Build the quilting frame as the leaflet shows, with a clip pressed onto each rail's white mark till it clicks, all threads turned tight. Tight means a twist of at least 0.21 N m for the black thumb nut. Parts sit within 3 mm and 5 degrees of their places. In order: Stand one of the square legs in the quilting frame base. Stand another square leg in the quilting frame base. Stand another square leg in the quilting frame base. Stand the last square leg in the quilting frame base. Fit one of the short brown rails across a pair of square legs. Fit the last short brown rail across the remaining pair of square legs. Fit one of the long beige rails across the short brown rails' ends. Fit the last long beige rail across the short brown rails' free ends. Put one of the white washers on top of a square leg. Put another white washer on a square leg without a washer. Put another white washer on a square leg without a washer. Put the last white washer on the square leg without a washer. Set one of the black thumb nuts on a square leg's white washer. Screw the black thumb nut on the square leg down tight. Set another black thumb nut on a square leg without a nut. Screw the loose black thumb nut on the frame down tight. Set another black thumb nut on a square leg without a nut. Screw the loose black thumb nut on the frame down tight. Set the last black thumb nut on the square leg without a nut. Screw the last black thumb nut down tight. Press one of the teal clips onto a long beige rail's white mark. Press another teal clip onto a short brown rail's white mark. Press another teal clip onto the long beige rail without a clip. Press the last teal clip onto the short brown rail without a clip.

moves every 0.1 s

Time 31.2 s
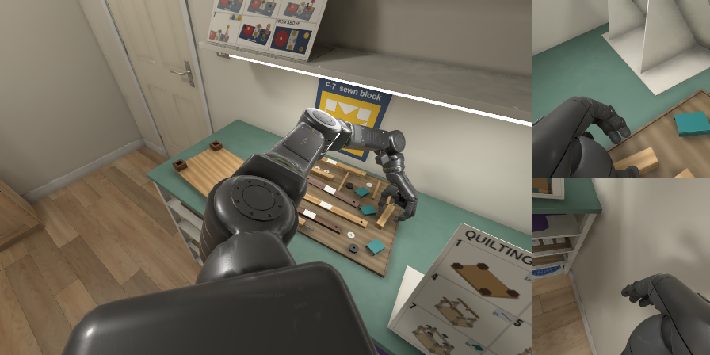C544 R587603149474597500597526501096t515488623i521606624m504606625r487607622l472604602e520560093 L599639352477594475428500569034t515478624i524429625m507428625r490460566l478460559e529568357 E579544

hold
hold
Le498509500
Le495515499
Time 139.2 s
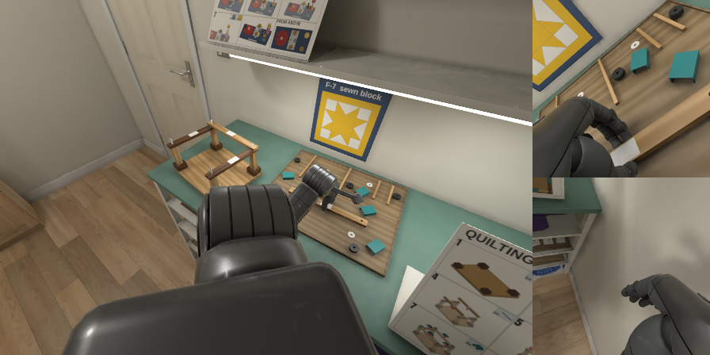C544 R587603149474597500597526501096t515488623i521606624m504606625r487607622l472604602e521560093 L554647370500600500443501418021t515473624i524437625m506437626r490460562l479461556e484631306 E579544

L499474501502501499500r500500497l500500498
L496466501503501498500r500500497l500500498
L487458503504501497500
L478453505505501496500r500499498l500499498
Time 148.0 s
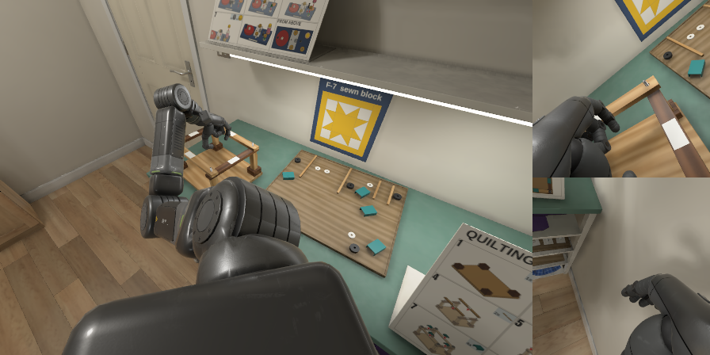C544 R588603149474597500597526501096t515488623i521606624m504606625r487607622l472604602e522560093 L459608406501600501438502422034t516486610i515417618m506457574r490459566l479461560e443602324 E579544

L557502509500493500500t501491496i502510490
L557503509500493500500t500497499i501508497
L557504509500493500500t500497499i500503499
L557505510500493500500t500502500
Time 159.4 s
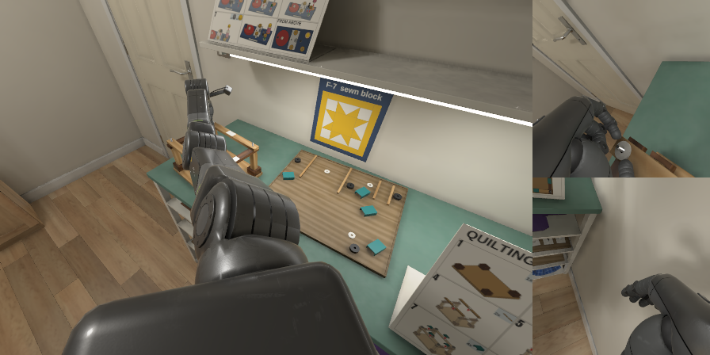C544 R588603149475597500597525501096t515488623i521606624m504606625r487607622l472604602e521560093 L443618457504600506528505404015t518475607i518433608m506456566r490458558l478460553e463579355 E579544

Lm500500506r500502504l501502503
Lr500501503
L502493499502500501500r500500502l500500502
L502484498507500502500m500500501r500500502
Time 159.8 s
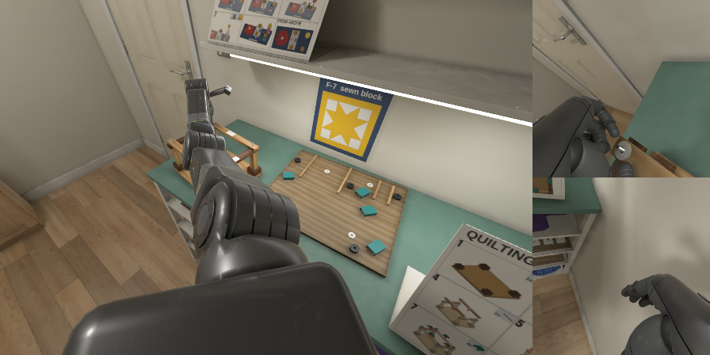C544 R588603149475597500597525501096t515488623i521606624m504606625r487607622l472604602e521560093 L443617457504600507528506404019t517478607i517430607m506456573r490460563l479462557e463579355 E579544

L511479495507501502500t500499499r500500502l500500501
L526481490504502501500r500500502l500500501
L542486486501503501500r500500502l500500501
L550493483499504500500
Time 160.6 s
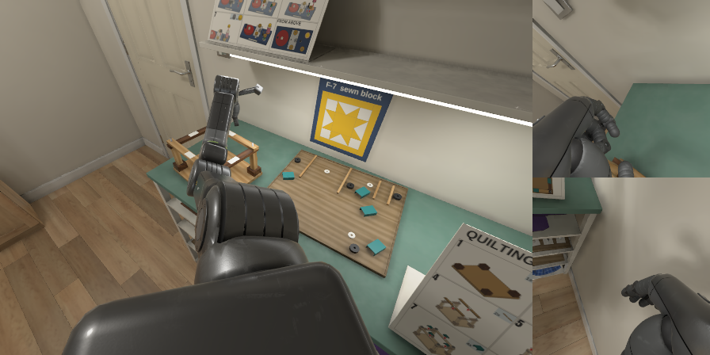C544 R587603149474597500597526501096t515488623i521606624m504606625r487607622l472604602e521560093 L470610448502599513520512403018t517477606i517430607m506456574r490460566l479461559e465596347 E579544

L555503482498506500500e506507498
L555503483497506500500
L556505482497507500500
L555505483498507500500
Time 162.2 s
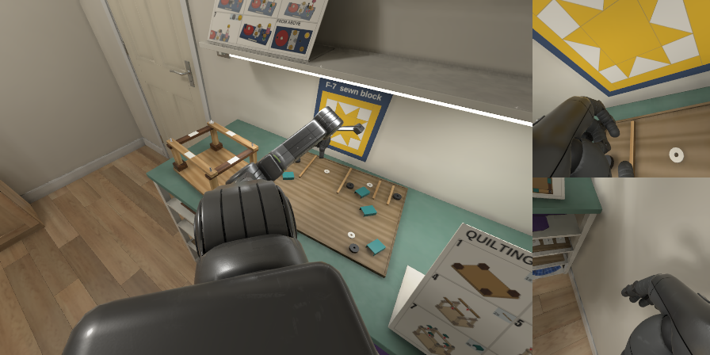C544 R587603149475597500597525501096t515488623i521606624m504606625r487607622l472604602e520560093 L557631419500600502484502401018t517477606i517430607m506456574r490460566l479461559e490603349 E579544

L527537491499504500500
L516533495
L506523498500501500500
L502511499
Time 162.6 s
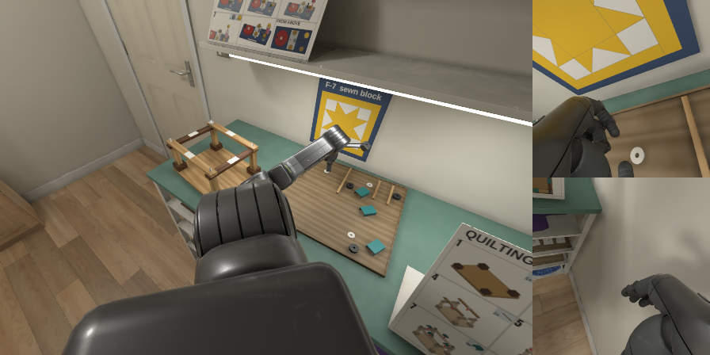C544 R587603149474597500597526501096t515488623i521606624m504606625r487607622l472604602e520560093 L564644416500600501480501402018t517477606i517430607m506456574r490460566l479461559e495606346 E579544

hold
hold
hold
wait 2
L500500501
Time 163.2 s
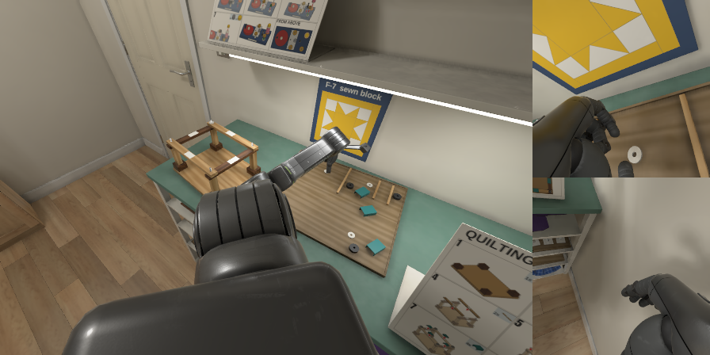C544 R587603149474597500597526501096t515488623i521606624m504606625r487607622l472604602e520560093 L564645416500600501480501402018t517477606i517430607m506456574r490460566l479461559e495607346 E579544

hold
hold
hold
L501506500
L501513501
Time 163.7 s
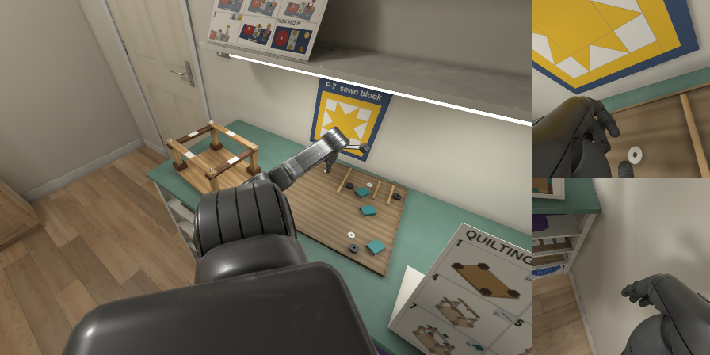C544 R587603149474597500597526501096t515488623i521606624m504606625r487607622l472604602e520560093 L564646417500600501480501402018t517477606i517430607m506456574r490460566l479461559e496607346 E579544

L501517500
L501514501
L501513500
L501510500
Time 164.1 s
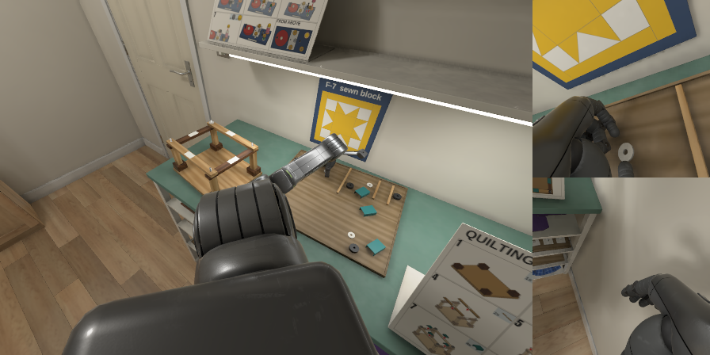C544 R587603149474597500597526501096t515488623i521606624m504606625r487607622l472604602e520560093 L564652417500600501480501402018t517477606i517430607m506456574r490460566l479461559e496608344 E579544

L501506499
hold
Lt500500501
L501501500499501500500
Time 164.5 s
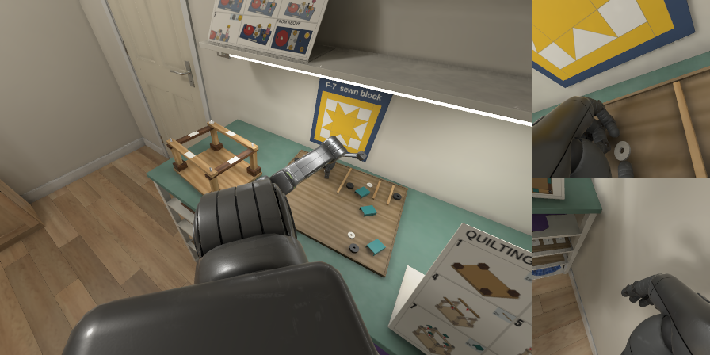C544 R587603149475597500597525501096t515488623i521606624m504606625r487607622l472604602e520560093 L564654417500600501480501402018t517476606i517430607m506456574r490460566l479461559e497609344 E579544

Li500500501
hold
Li499499501
Lt500495500i500504501
hold
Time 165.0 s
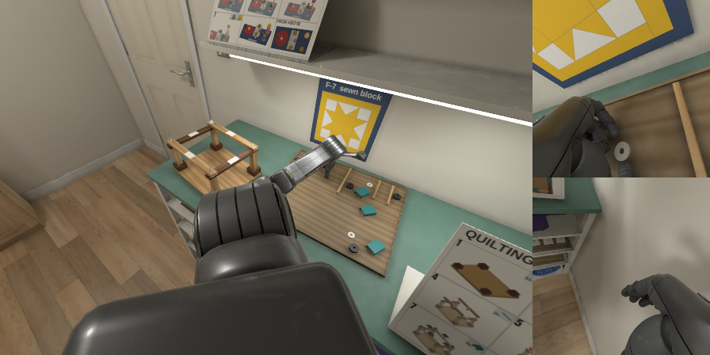C544 R587603149474597500597526501096t515488623i521606624m504606625r487607622l472604602e520560093 L564653417501600500479500402018t517476607i517430607m506456574r490460566l479461559e497609345 E579544

Li501505500
Li501505500
Lt500499500i500505500
Lt500499500i500505500
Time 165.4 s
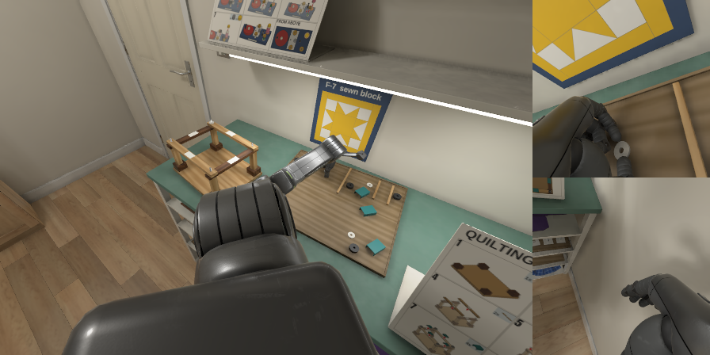C544 R587603149474597500597526501096t515488623i521606624m504606625r487607622l472604602e520560093 L564654417501600500479500402009t517471606i518437607m506456574r490460566l479461559e497609344 E579544

L500501499t500498500i500504500
Lt501497500i501504500
Lt500500499i500501500
Lt501497498i501503498m500500498r500500498l500500498
L501499499m500500497r500500497
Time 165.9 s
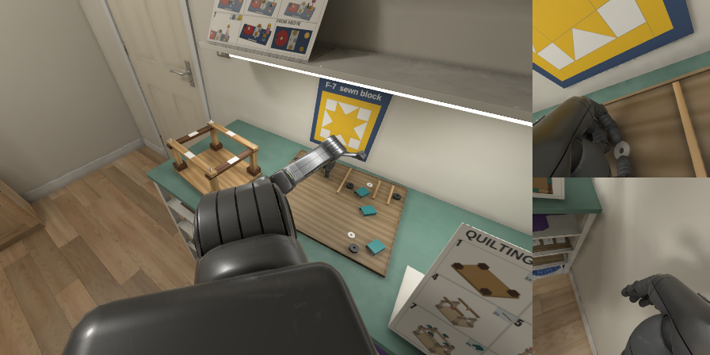C544 R587603149474597500597526501096t515488623i521606624m504606625r487607622l472604602e520560093 L564653417501600500479500402008t517471606i518438607m506456573r490460566l479461559e497609344 E579544

L501495500t500496499i500504499m500500497l500500497
L501492500m500500497r500500497
L501489501m500500497r500500497l501500498
L500487500501499500500t500499499i501504498m500500497l501499498
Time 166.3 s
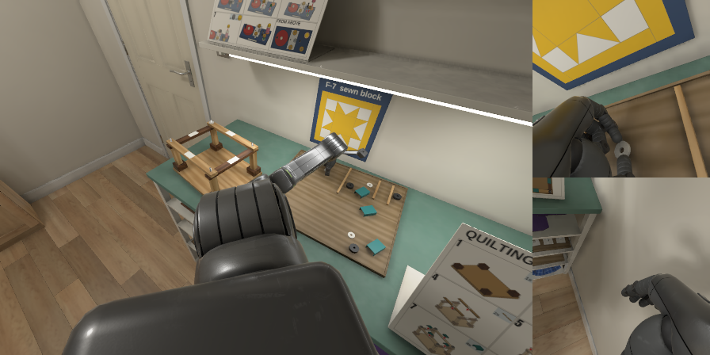C544 R587603149474597500597526501096t515488623i521606624m504606625r487607622l472604602e520560093 L564651417500600500479500402008t518470607i518438608m506456569r490460561l479461556e496608345 E579544

L500483500i501503498m500500497r500499498l500499498e496495505
L496476499502499500500m500500499
L490466500504499500500
L481459500505497499500
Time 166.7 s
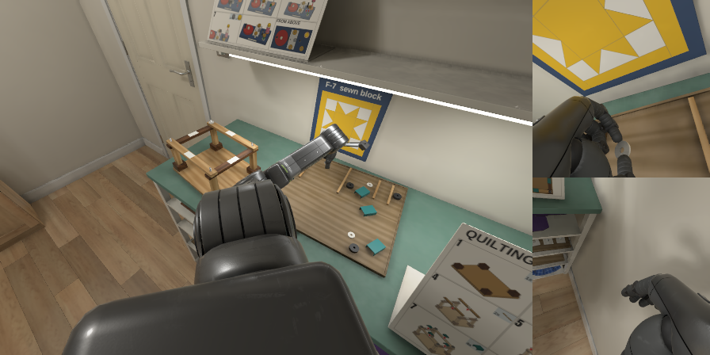C544 R587603149474597500597526501096t515488623i521606624m504606625r487607622l472604602e520560093 L562642417501600503481504402008t518470607i518438608m506456567r490459560l479460554e493606347 E579544

L470458500506496499500
L460461500506496499500
L454466500506496500500i500504499
L450471500506496500500t499498499
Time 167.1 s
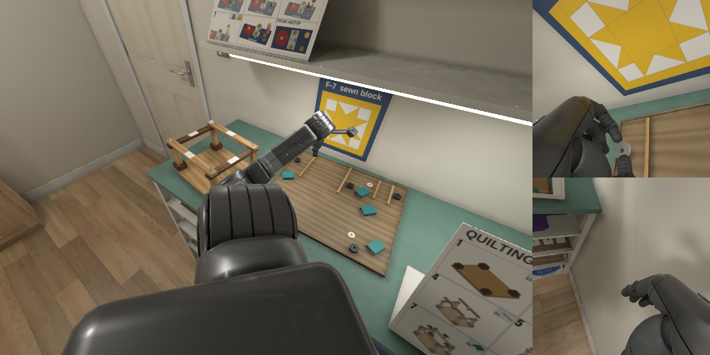C544 R587603149474597500597525501096t515488623i521606624m504606625r487607622l472604602e521560093 L545624418502599513487514402008t518470607i518438608m506456567r490459560l479460554e480605346 E579544

L448475500505495500500i501505498m500499499r500499499l500500499
L446479501505495500500t500497498m500499498r500499498
L446482501504495500500t500497498l500499499e469503482
L444485501504495501500m500500498l500499499e470503481
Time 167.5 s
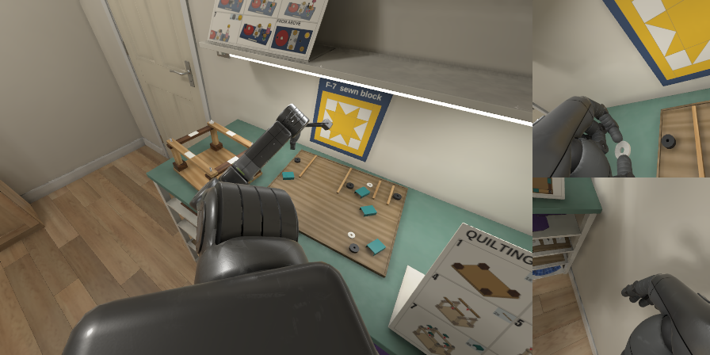C544 R587603149474597500597526501096t515488623i521606624m504606625r487607622l472604602e521560093 L526617418502598520493520402008t518470607i518438608m506455566r490458558l478459553e467607339 E579544

L445486501504494501500e473503481
L444488502503494500500e476504480
L443488502502494500500e478502481
L443491502501494501500e479500482
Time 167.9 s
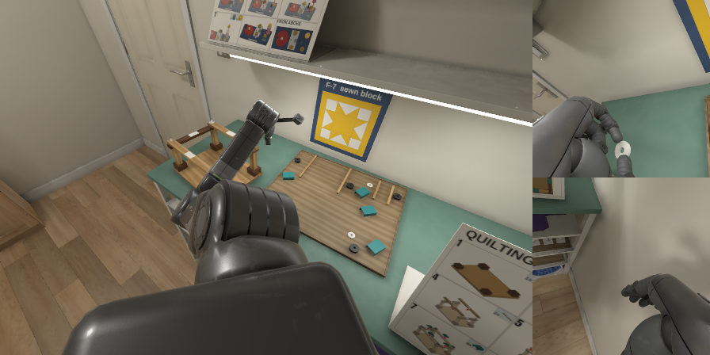C544 R587603149475597500597525501096t515488623i521606624m504606625r487607622l472604602e521560093 L500611420501597524502524403008t518470607i518438608m506456564r490458558l478459552e457608332 E579544

L444492501500494501500
L444493502499494500500
L444494502498495500500
L443495502497495500500
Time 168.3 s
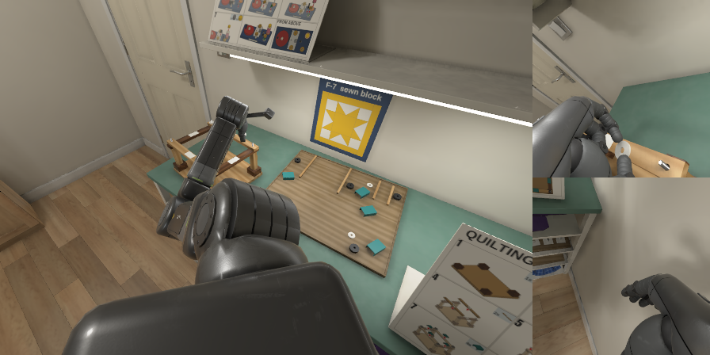C544 R587603149474597500597526501096t515488623i521606624m504606625r487607622l472604602e521560093 L477609421499597522509522403008t518470607i518438608m506456564r490458558l478459552e450608326 E579544

L443495503497494500500
L443496503496494500500e483489494
L443498503496495500500
L442498502495495500500
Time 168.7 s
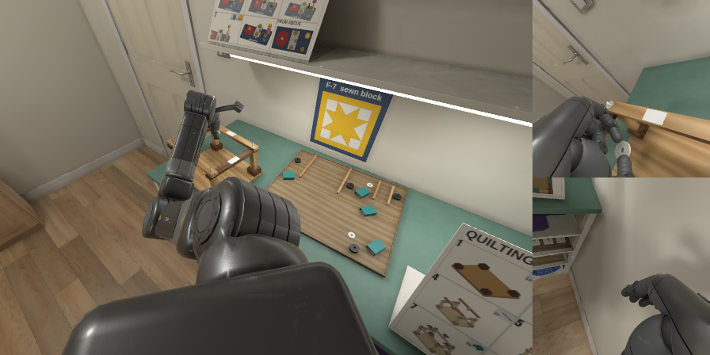C544 R588603149474597500597526501096t515488623i521606624m504606625r487607622l472604602e521560093 L453608422498599517516517403008t518470607i518438608m506456564r490458558l478459552e444604324 E579544

L443499502495495499500
L444500503494495499500
L444501503494495499500
L445502503494496499500
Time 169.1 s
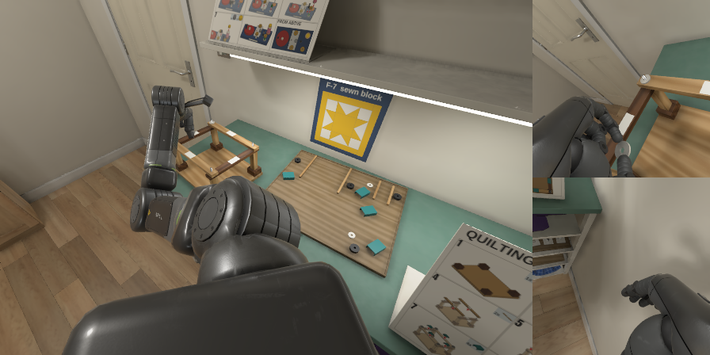C544 R588603149475597500597525501096t515488623i521606624m504606625r487607622l472604602e522560093 L432608423499600509522509403008t518470607i518438608m506456564r490458558l478459552e440597325 E579544

L445505502494496499500
L454508502495497499500
L465510501496497500500
L479508501497498500500
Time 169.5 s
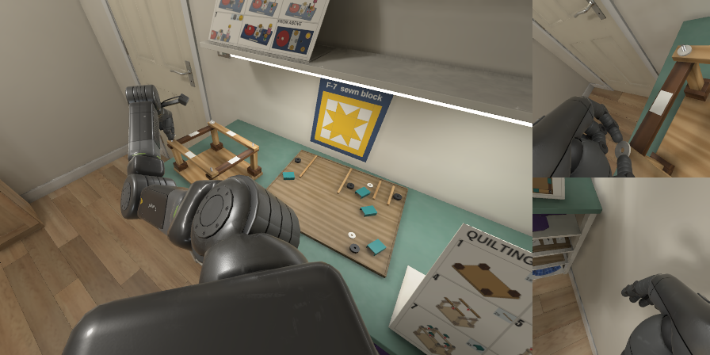C544 R588603149475597500597525501096t515488623i521606624m504606625r487607622l472604602e522560093 L412612423501600501527500404008t518470607i518438608m506456564r490458558l478459552e437589328 E579544

L492504500
Lt500498499i500504498
Lt500499499i500503498m500500501
Lm500500502r500500501l501501501
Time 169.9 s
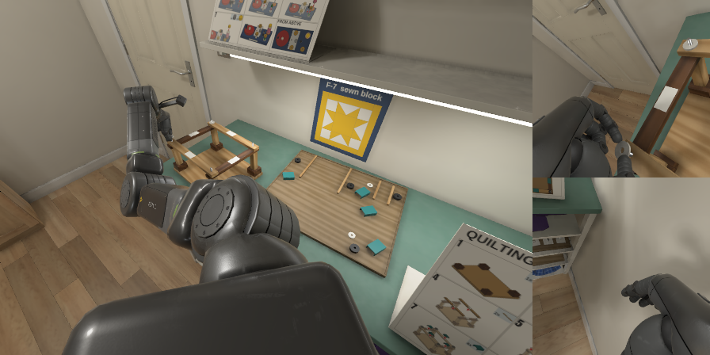C544 R588603149474597500597526501096t515488623i521606624m504606625r487607622l472604602e522560093 L411613423501600500528500404008t518470607i518438608m506456565r490458558l478459552e436588329 E579544

Lm500500503l501501502
Lr500501502
L501500500500500501500
L500501500
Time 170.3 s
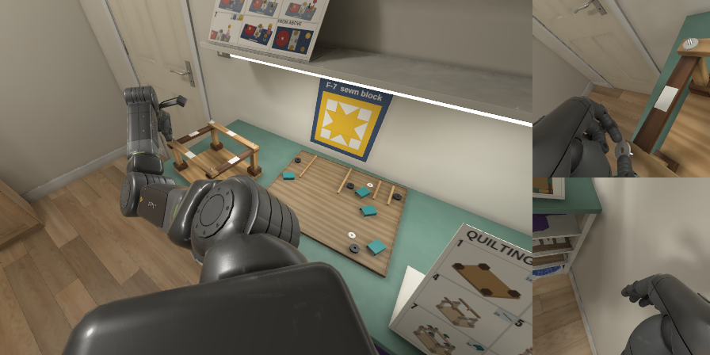C544 R588603149475597500597525501096t515488623i521606624m504606625r487607622l472604602e522560093 L411613423501600500528500404008t518470607i518438608m506456567r490459560l479460554e437588329 E579544

L500503499500500501500
L500504499
L501504499
hold
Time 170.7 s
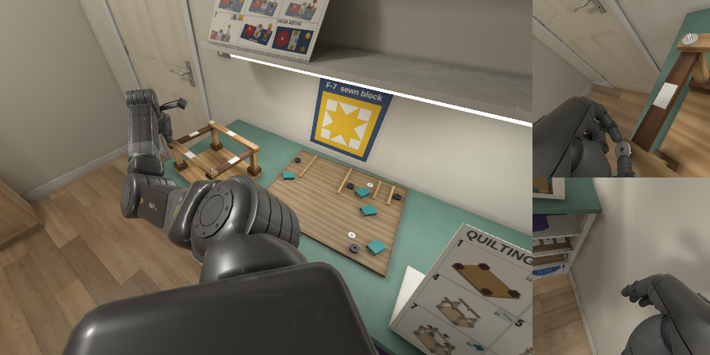C544 R588603149475597500597525501096t515488623i521606624m504606625r487607622l472604602e522560093 L410615423500600500528500404008t518470607i518438608m506456567r490459560l479460554e437589329 E579544

hold
L501499500
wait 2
L501502499
L501505499
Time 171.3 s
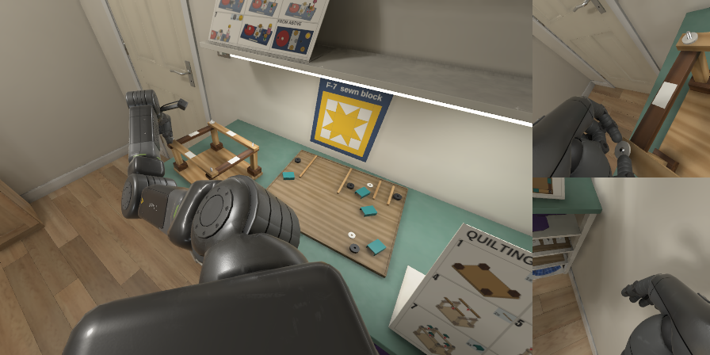C544 R588603149475597500597525501096t515488623i521606624m504606625r487607622l472604602e522560093 L410616424500600500528500404008t518470607i518438608m506456567r490459560l479460554e437589329 E579544

L501506499501500500500
L501504500
L501502500
hold
hold
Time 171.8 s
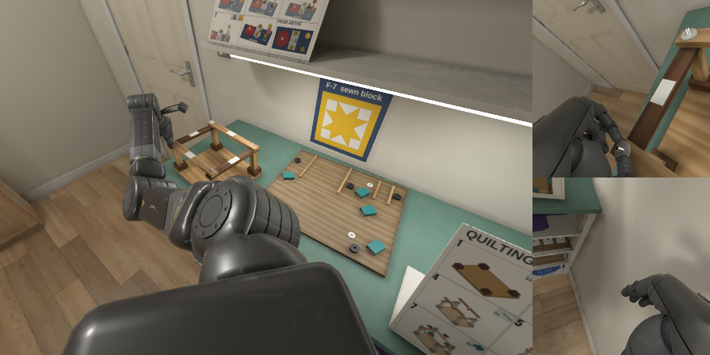C544 R588603149474597500597526501096t515488623i521606624m504606625r487607622l472604602e522560093 L410618424500600501528501404008t518470607i518438608m506456567r490459560l479460554e437591328 E579544

Li500502499
Lt500500501i500501500
Lt500501500i500499500
Lt500502500i500498500
Lt500503501i500497500
Lt500504501i500496500
L502499499t499508501i499492500m500501503r500500502l500500502
Lt499508501i499494500m500501504
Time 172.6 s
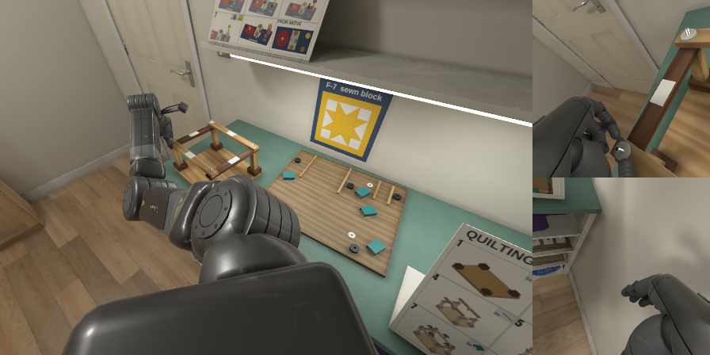C544 R588603149474597500597526501096t515488623i521606624m504606625r487607622l472604602e522560093 L410618424500600501528501404017t517476607i517431608m506456569r491459561l479460555e437591328 E579544

Lt499507500i499497500m500501505
Lm500500504r500500502l500500502
L501494500t500503499
L501484500t500500499r500501504l500501503
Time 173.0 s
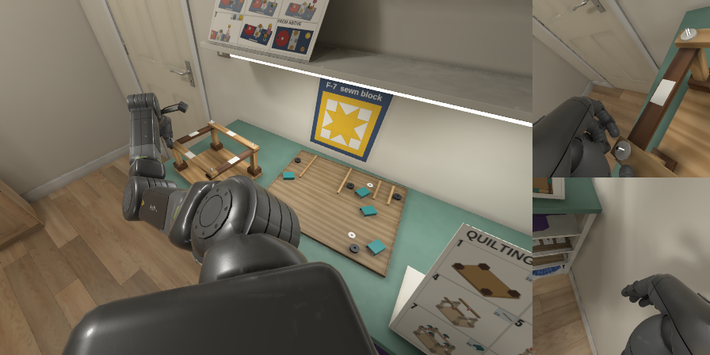C544 R588603149475597500597525501096t515488623i521606624m504606625r487607622l472604602e522560093 L410617423500600501528501404022t517481606i517430608m506457574r491459563l478460558e437591328 E579544

L512478499t500498499i500502499r500501502
L530481495500502501500t500495500i501504499m500500497r499500499l501500499
L546488493500503501500t500497500i500499500m500500501r499500501l500500501
L555493492500503500500t500499500i500501500m500500501r500500501l501500500
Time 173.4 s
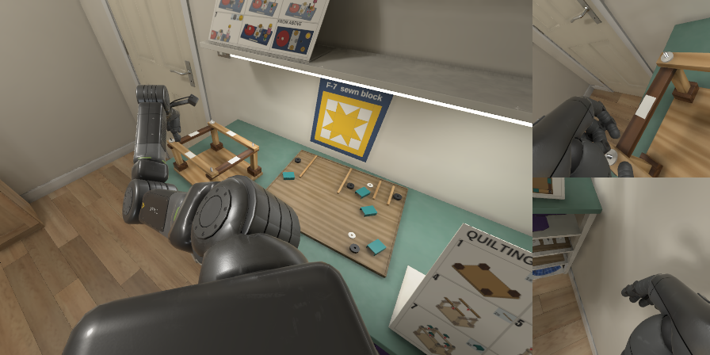C544 R588603149475597500597525501096t515488623i521606624m504606625r487607622l472604602e522560093 L423611422499600501525501403018t517477606i517431607m506457573r490460565l479461559e437592327 E579544

L559496493500503499500i499497501l500500501
L560498492499503499500t500500501
L559499492499504500500
L559499492500504500500
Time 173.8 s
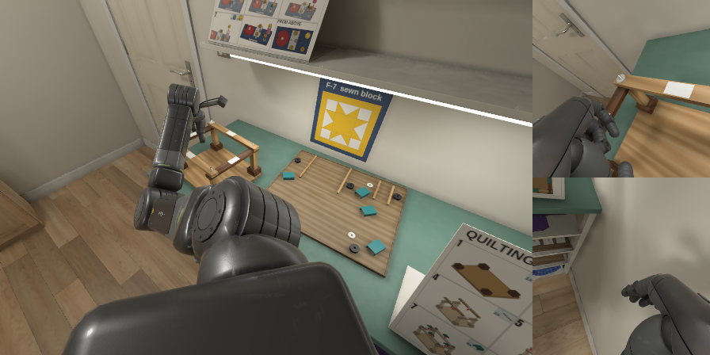C544 R588603149474597500597526501096t515488623i521606624m504606625r487607622l472604602e522560093 L446610418499600501521501402019t517477607i517429608m506456574r490460566l479461559e441598326 E579544

L559500493500504499500
L559501493499504499500
L560501493499504500500e511505508
L559501492500505500500e510503509
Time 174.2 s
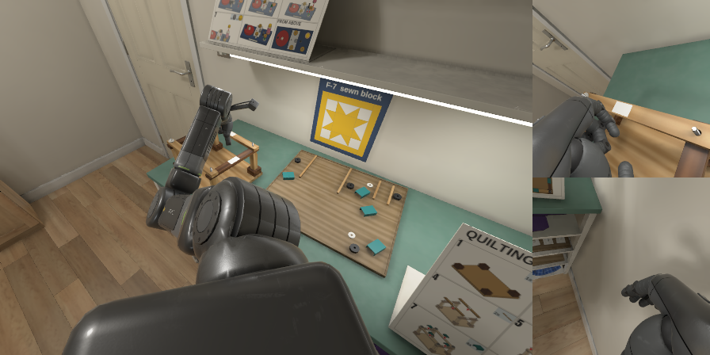C544 R588603149475597500597525501096t515488623i521606624m504606625r487607622l472604602e521560093 L467611416499600501516501401019t517477607i517429608m506456574r490460566l479461559e446602328 E579544

L558502492500505499500e512503510
L558502492500505499500
L559502492499504500500
L559503492499505500500
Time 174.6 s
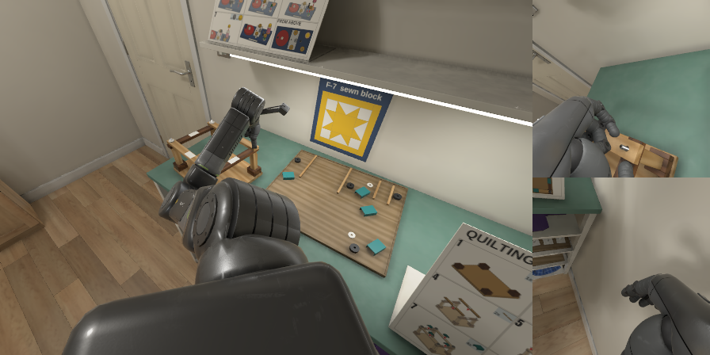C544 R588603149475597500597525501096t515488623i521606624m504606625r487607622l472604602e521560093 L493612412500600501509501400019t517477607i517429608m506456574r490460566l479461559e452602333 E579544

L559503493500505500500
L558504493500505500500e518496517
L558505492500505500500e519494518
L558505492500505499500e521493519
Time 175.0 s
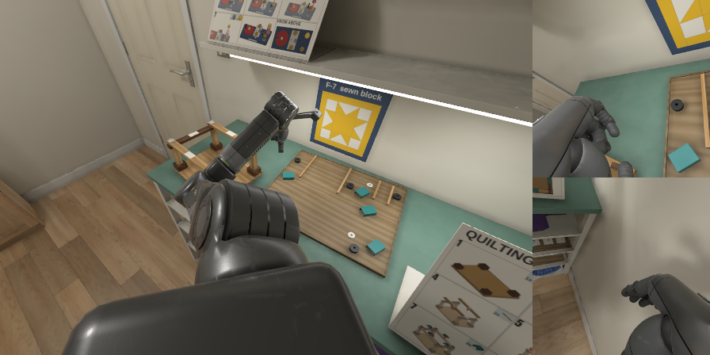C544 R587603149475597500597525501096t515488623i521606624m504606625r487607622l472604602e521560093 L516614408499600501502501400019t517477607i517429608m506456574r490460566l479460559e459601340 E579544

L558506492500505499500
L558506493500504499500
L558507493500504500500
L558507492500505500500
